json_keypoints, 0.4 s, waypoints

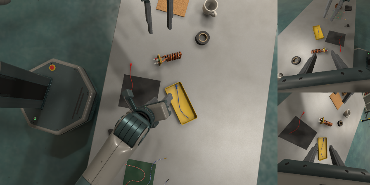R 717 147 170, 29 46 -84, 75 43 50, 49. L 633 404 175, 29 -57 -77, -85 -52 6, 64. Camera 648 84 906, -3 8 -100, 96 28 0
{"right": {"points": [682.2, 91.1, 270.4, 691.5, 132.0, 152.8, 743.3, 161.7, 187.6]}, "left": {"points": [598.8, 471.6, 267.9, 597.6, 381.9, 177.8, 669.3, 425.4, 172.7]}}

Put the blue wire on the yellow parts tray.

{"right": {"points": [679.7, 87.9, 278.1, 687.6, 128.9, 160.4, 739.5, 159.1, 194.6]}, "left": {"points": [598.9, 471.6, 267.7, 597.4, 382.3, 177.2, 668.9, 426.1, 171.8]}}
